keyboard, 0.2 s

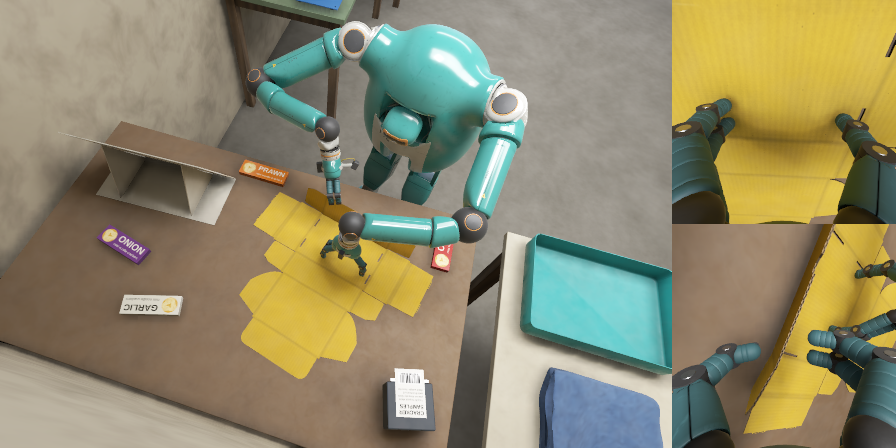R 56 1066 664, 15 88 -46, -4 -46 -89, 46, tips 0 -32 129, 12 31 131, -12 31 131. L 82 1128 470, -3 100 -3, 86 1 -51, 115, tips 0 67 145, 12 -65 147, -12 -64 147. Base. Camera 1146, 5 88 47, 100 -5 0

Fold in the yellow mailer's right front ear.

R> a1 w14 k4 q13 L> x3
